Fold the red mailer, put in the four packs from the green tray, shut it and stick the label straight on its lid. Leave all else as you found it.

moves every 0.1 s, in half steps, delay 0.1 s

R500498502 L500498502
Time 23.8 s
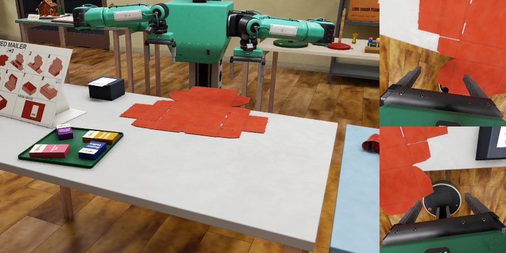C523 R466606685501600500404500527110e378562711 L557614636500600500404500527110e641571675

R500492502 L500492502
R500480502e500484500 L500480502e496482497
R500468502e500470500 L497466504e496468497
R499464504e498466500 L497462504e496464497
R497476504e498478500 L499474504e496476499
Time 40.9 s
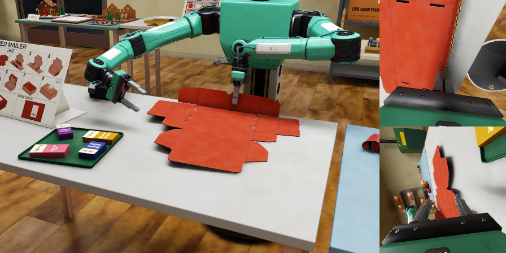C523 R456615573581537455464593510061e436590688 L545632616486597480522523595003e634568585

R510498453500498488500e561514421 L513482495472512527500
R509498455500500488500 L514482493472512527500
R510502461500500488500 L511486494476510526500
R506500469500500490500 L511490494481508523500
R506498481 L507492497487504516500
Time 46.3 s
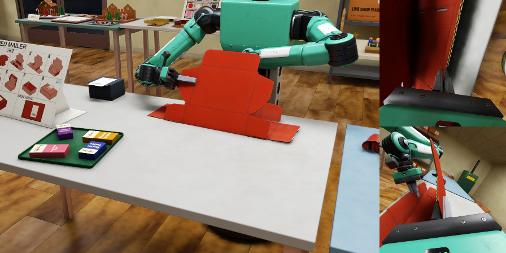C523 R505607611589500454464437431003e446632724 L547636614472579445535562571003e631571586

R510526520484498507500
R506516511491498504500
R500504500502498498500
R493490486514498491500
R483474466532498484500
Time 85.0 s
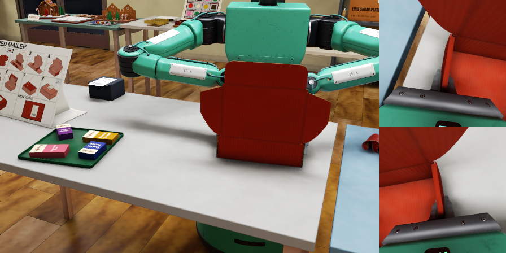C523 R525639535489589456403501525009e448584598 L586639521489589457403500524009e682569556

Re504488501 Le494490499
Re504484501 Le494488499
R502502502e504484501 Le494486499
Re506482501 Le492482498
Re506480501 Le492482498
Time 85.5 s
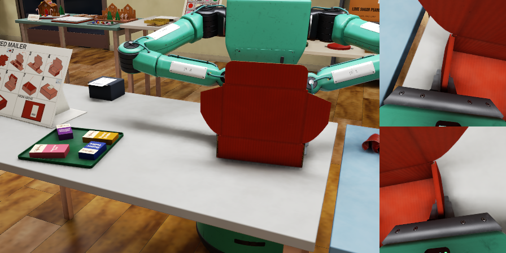C523 R525639534489589456403501525009e448579599 L586639521489589457403500524009e681565556

Re506480501 Le492482498
Re506482501 Le492482498
Re505482503 Le492484500
R502500502e507480504 Le492484500
Re507478504 Le490480500
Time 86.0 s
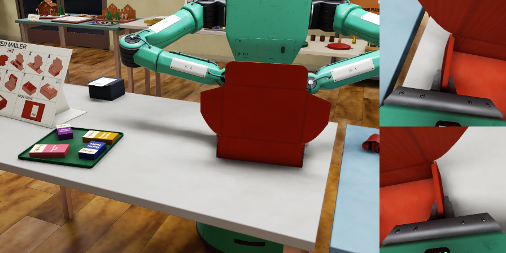C523 R525639534489589456403501525009e450573600 L586639521490590457403500524009e679560556

Re508478502 Le490480500
Re508482502 Le492484500
Re506486501 Le492488500
R502498502e506488501 L502498502e494490501
Re504490501 Le496492501
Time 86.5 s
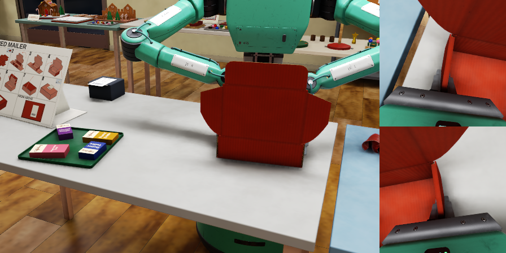C523 R525639534489589456403501525009e451569600 L586639521489590457403500524009e678556557

hold
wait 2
L500496500
hold
hold
R496498499 L496498499498500500490
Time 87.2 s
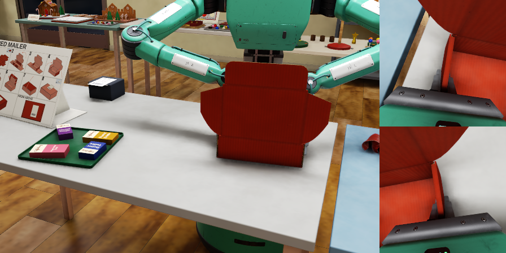C523 R525639535489589456403501525009e451568600 L586639521489590457403500524009e677555557

R491498496498498500500 L490498498
R479498492 L478498496498498500500
R468498489498496500500 L469498494498496500500
R456498485498496500500 L457498491
R449498479500494500500e478480516 L451498490498496500500e448504485
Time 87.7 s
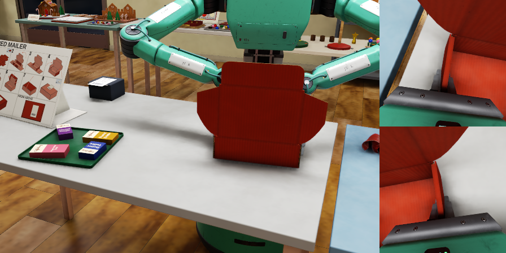C523 R521639533490589456403501524009e449567602 L582639520490589457403500523009e674556555

R446498477e476478517 L447498489498494500500e444504484
R445498478498496500500e478482518 L447498489e444506486
R447498481500496500500 L447498489498496500500e445510489
R447498479500496500500 L449498489498496500500e445510491
R447498479500496500500 L449498489500496500500e444510493
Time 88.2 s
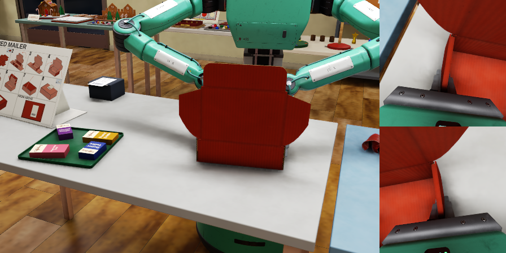C523 R506639527492589455402501519009e442561608 L568639516492590456402500518009e657557551

R449498479498496500500 L449498488498496500500e444510495
R455498482498496500500 L455498489498496500500e450508496
R466498487 L465498493e460502496
R477498491 L478498496e472504498
R487498495498498500500 L486498497498498500500e482504500
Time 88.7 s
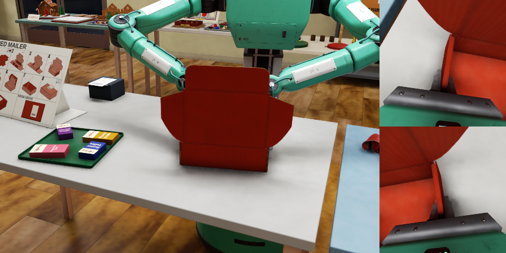C523 R495639522493589455401501517009e439559611 L557639514493590456401500515009e647559550

hold
hold
hold
hold
R502498500500500500521 L502498500498500500521
hold
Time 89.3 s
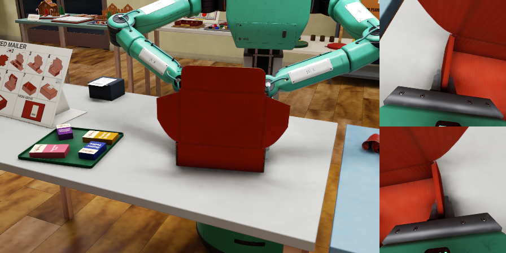C523 R493639521494589455401501516009e438559612 L555639513494590456401500515009e645559550

hold
R502498502
R502496502 L502496502
R501484504 L502486502
R501466504 L501468504
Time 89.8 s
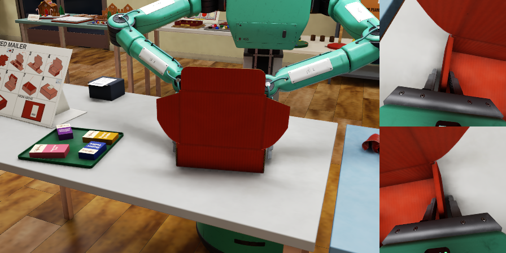C523 R493638521494589455401501516030e438558612 L555638513494589455401501515030e645558550

R503436505 L503438505
R500412508 L503416507e516452491
R487406512 L507404506500506502500
R468416516 L513408505499514504503
R439438520e466466544 L520418500497528505500
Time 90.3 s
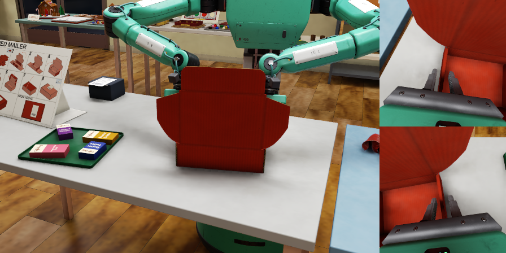C523 R491620523494589455401501516030e434552614 L556621514492589455402500518030e649550549

R413460525e461468559 L529432496494540507500
R388480526500504500500e461478570 L538444494492552509500
R377492524500508498505e465482570 L544452493491562512505
R374496519502518498500 L547456491493566513500
R378496509505530497510 L547456491493566513503
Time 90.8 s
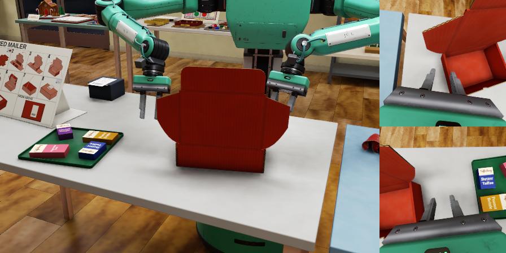C523 R464613529493589455402502520035e424544631 L564605513465585460419495558038e670540552

R385496501505544495500 L545458491491564512500
R389498493506554493509 L545460491491564512503
R390496489508560491500 L542460486491562512500
R388496487508564491510e510496469 L534462483492562511500
R389496485508568491500e515494458 L520470473492558511500
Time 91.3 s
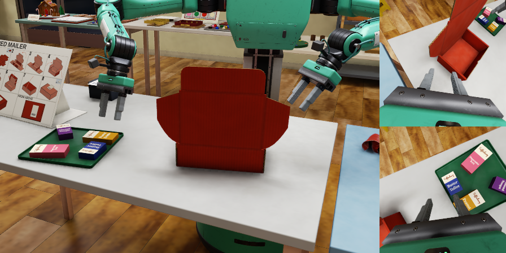C523 R434612528482593467421506560063e422544636 L575594510439577482464493593044e690538561

R389496485508568491510 L501478464494554511500
R389498485510566490500 L484488450494548509500
R387498485508566489510 L471494441494542507500
R395500486508564491500 L471498451494532507500e423520466
R402502490507560493500 L479498465495524505500
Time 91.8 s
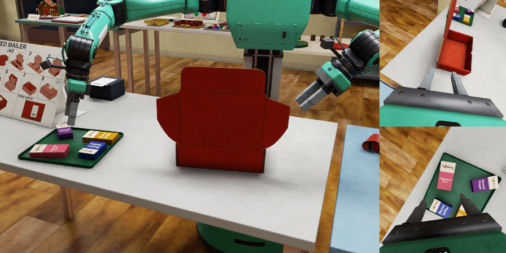C523 R404613524478597488470505595084e427544624 L573590497430571508508497600044e682546557

R428516491505544497500 L491496482497514504500
R456540497502530498500 L499498496
R480554500502514500500
R494550501
R502530502500500502500
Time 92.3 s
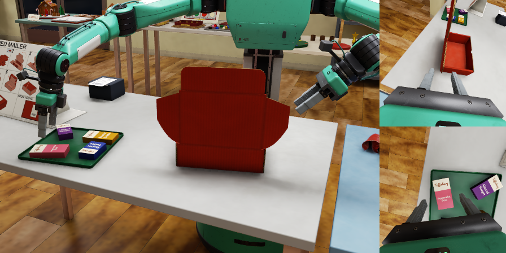C523 R389623522480598499500501600084e440551606 L570590493429570513516499599044e674548554

R504510503
hold
hold
hold
L502498500
hold
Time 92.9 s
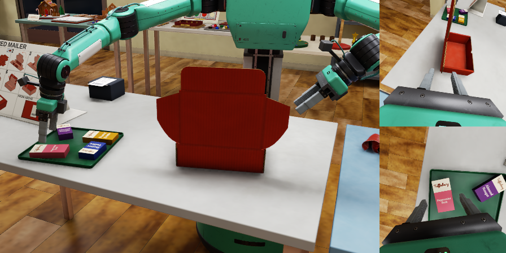C523 R389625522479598499500502600084e440552606 L570590493429570512516499599044e674548554

hold
hold
R505508505 L491508504
R503522505500498500500 L479520504500500498497
R503540505 L468532506
R504548503500498500500 L466534507502500500497
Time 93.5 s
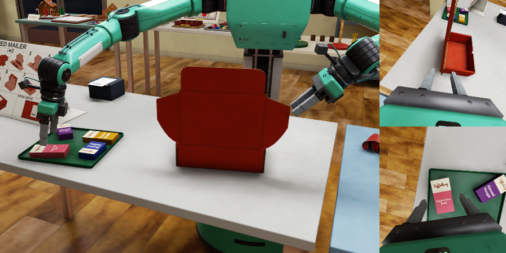C523 R389630523479598499500501600084e442554605 L566594493430570513516498599041e671549553

R503542505500498500500 L472530508
R503528505 L480518506500500500497
R505512505 L493508505
R505502505 L499502504498500500497
hold
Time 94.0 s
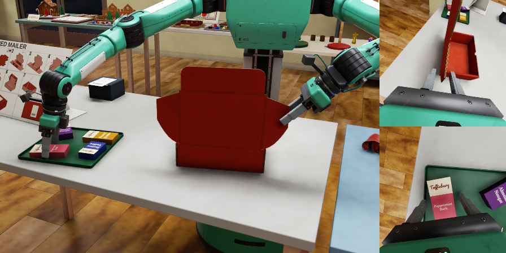C523 R389637523479598499499501600084e446559602 L561599494430570513516498599032e667552553

R505496505500498500497 L502498502500500500497
hold
R503496505500500500497 L502498502500500500497
R503494505500500502497
L504498503500500502497
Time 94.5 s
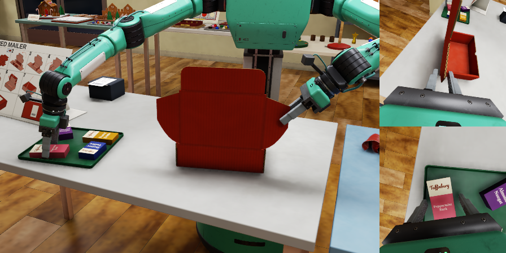C523 R389637523479598499498501600078e445559603 L561599494430570513516498599026e667552553

R503494505500500500497
L504498503500500500497
R505496503500500500497
L502498500500500500497
R503496505500500500497
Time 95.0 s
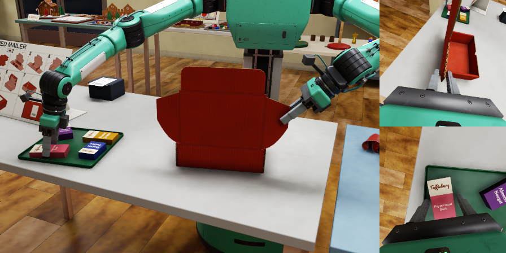C523 R390637523479598499498501600072e446559602 L562599494430570513516498599017e667552553

R503496505 L502496502500500500497
R505496503498500500497
L502498502500500500497
R505496505500500502497
L502498502500500500497
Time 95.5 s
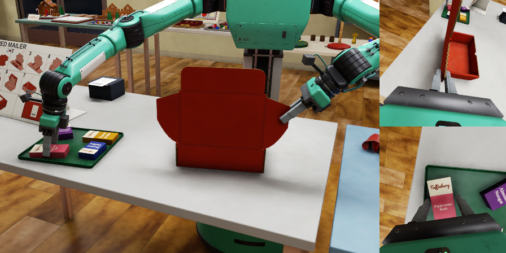C523 R390637523479598498498501600063e445559603 L561599494430570513516498599011e667552553

R503494505500500500497
L504498503500500500497
R503496505500500500497
R505496505
R505496505500500500497
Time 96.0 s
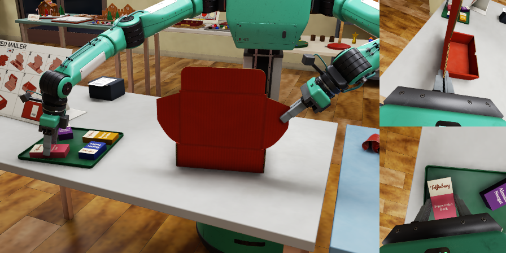C523 R389637523479598498498501600057e445559602 L562599494430570513516498599002e667552553

L502498502
R504496503500500500497 L502498502500500500507
hold
hold
R505496505
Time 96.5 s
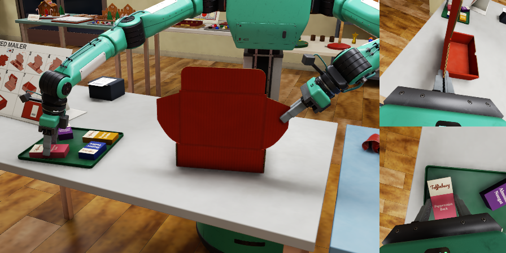C523 R389637523479598499498501600056e446559602 L562599494430570513516498599002e667552553

hold
hold
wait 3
R505494505 L505500503
hold
R505494507
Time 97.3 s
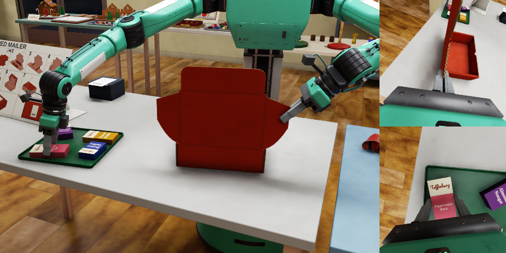C523 R389637523479598499498501600056e446559602 L562599494430570513516498599003e667553553

hold
hold
R505480503
R505462503e491478506
R505434505e476462516
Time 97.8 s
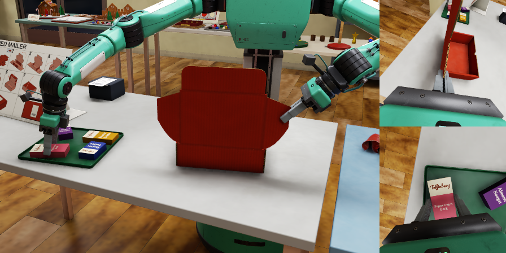C523 R390635523479598499498501600056e443556605 L562599494430570513516498599003e667553553

R509416506500498500500e471456523
R524414505500488500500e466458534
R545428507500474500500e462464545
R575452511500458500500e460474555
R599470514500444500500
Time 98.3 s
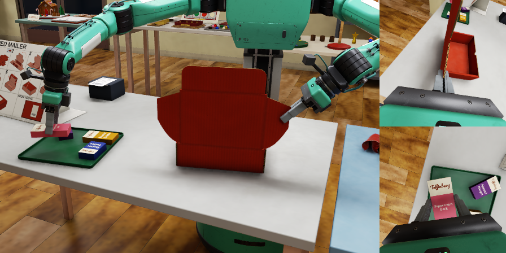C523 R396617524479598496485501599056e431546617 L562599495430570513516498599003e667553553

R615484516500434500500
R623490517500430498500
R625492516500428498500
R625492516500428498500e490492516
R626492514500428500500 Le494496499
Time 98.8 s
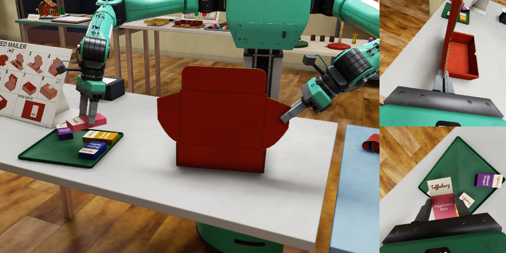C523 R426614528485598484431501573056e425544629 L562599495430570513516498599003e667553553

R626492514500432500500
R629494510500438498500
R629496506502448498500
R633494497500460500500
R637494491500472500500
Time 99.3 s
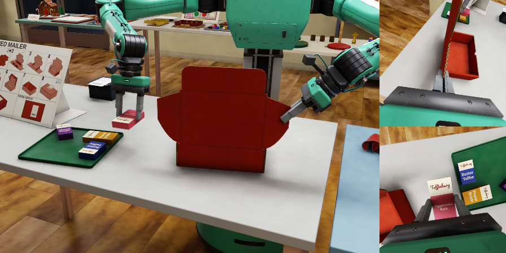C523 R455613530494598479405501530056e425543627 L562599495430570513516498599003e667552553

R640494486500482500500e538510432
R641496482e549506420
R641496480e559504414
R643496479
R643496479
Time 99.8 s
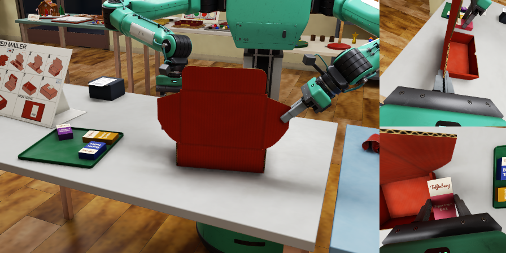C523 R495612525497598478401500516056e439546606 L562599494430570513516498599003e667552553

R639498478
R635500479e588508420
R624508481
R599526486
R569550490
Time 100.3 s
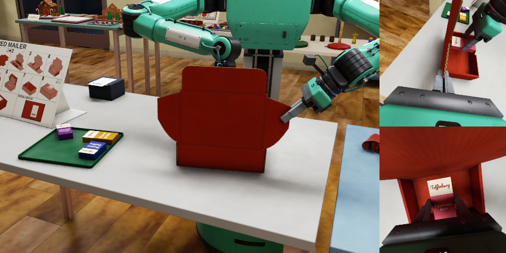C523 R530613519497598479401500516056e460550587 L562599494429570513516498599003e667552553

R536572495
R514586501e526542495 L500498502
R502580502
R500560502
R500538502
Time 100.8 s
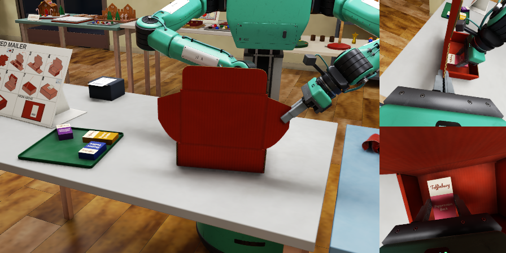C523 R537633518497598479401500516056e467559585 L562599494430570513516497599003e667552553

R500518502
R500506502
hold
hold
hold
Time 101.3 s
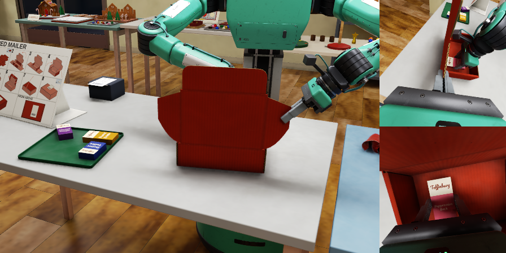C523 R537637518497598479401501516056e468561586 L562599494430570513516498599003e667552553

hold
hold
R496498501
R494498501
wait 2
R500498502500500500514
hold
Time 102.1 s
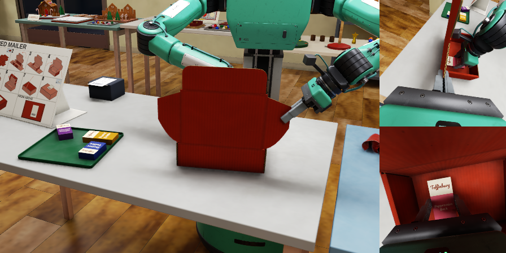C523 R536637517497598478401501516056e467561586 L562599494430570513516498599003e667552553

hold
R500490502
R502476502
R502452502
R500426502e491462494
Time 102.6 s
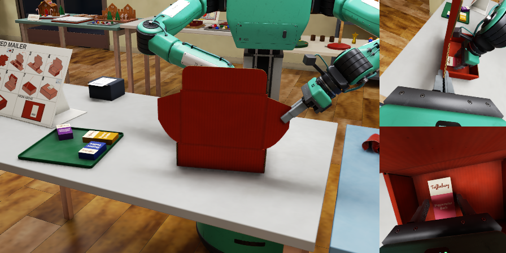C523 R536635517497598479401500516070e467560586 L562599494430570513516498599003e667552553

R489412504500504500500e482452498
R474414509500510500500
R447436518500522500500
R419458524500534500500
R394480531500542500500
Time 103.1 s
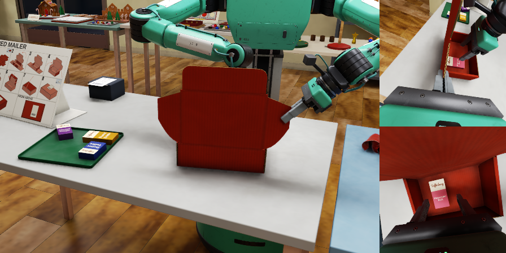C523 R530616519495598478403501524070e460550588 L562599494430570513516498599003e667552553

R379492534500548500500e429492559
R370498536500554500500e432492562
R370498536500554500503e438494563
R370500538502554500500e442496566
R370500536502554500500e448496565
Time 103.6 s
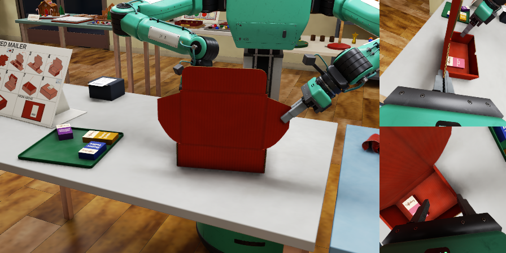C523 R499613528487598482422501563070e442548603 L562599494430570513516498599003e667552553

R372500537500554500500e452494566
R372500537500554500500
R372498537500554500500
R372498537500552502500
R370498536500552502500e473492554 L502500502500500502500
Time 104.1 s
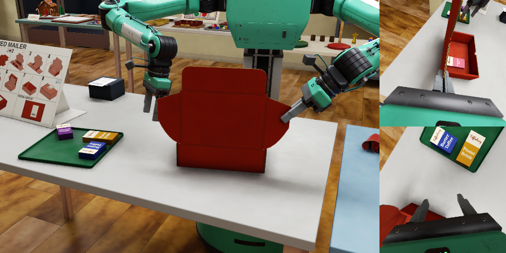C523 R465614537481598491462501592073e429547622 L562599494430570513516498599003e667552553

R372500537500554500500e478492547
R376500536500552500500e481490543
R381506535502550500500
R405520527500540502500
R441544518500526502500
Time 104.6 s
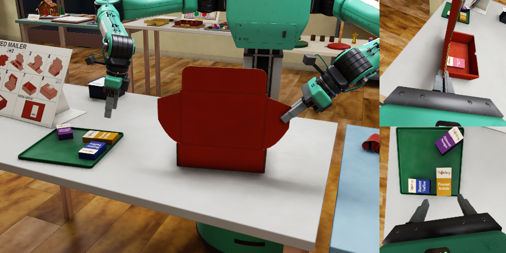C523 R428615547480598502513500599073e422545637 L562599494430570513516498599003e667552553

R474554509500512502500
R493548503
R502530502
R504512501
hold
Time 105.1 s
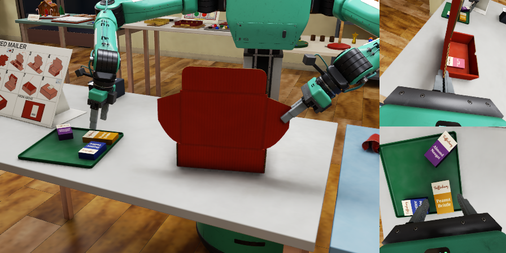C523 R423626549479598504521501598073e423548636 L562599494430570513516498599003e667552553

hold
R502498502
hold
hold
R504498501
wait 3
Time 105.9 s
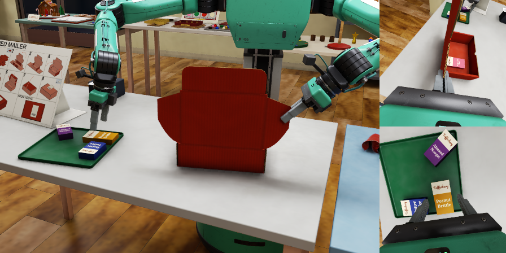C523 R423627549479598504521501598073e423549636 L562599494430570513516498599003e667552553

R504508501
R504522501
R504540501
R504548501500500500497
R506544501e510514482
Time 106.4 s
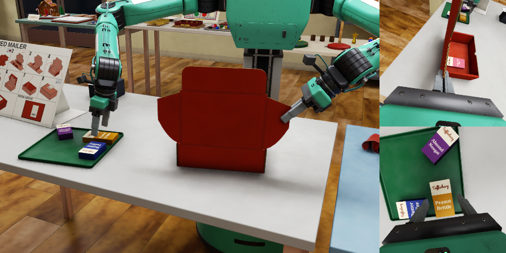C523 R423633549479598504521501598073e423551635 L562599494430570513516498599003e667552553

R506532501
R502514500
hold
hold
R504496503500500500497
hold
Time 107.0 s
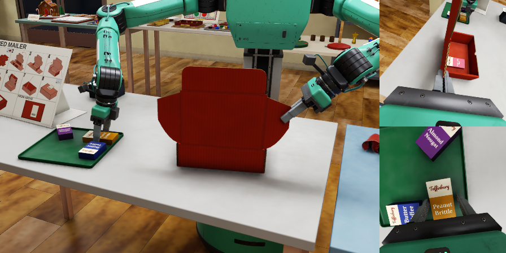C523 R424639548479598504521501598070e425553633 L562599494430570513516498599003e667552553

R502498500500500500497
hold
R502498500500500500497
hold
R502496502500500500497
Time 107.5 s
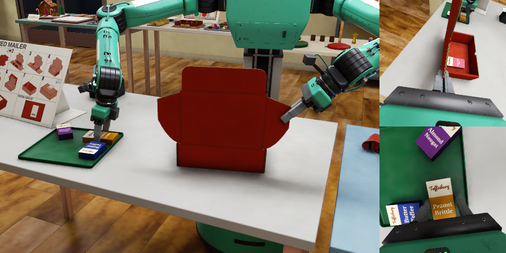C523 R424639548480598504521501598061e425553633 L562599494430570513516498599003e667552553

hold
R502496502500500500497
hold
R502498500500500500497
hold
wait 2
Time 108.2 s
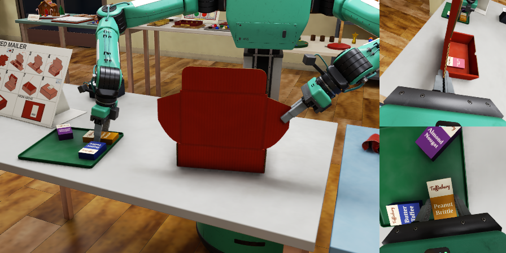C523 R424639548480598504521500598056e425553633 L562599494430570513516498599003e667552553

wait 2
R502484502
R502466502
R502438500
R506418499500498502500
R526414495500490502500
R548426487500478500500
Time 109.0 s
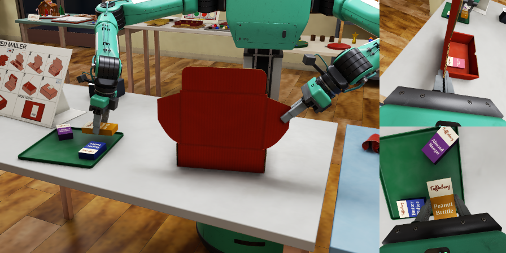C523 R424628548479598504520501598056e423549636 L562599494430570513516498599003e667552553

R578448477500460500500e507486475
R605466469500446500500e511488466
R624480464500436500500
R632486462500432500500
R635488460500430500500
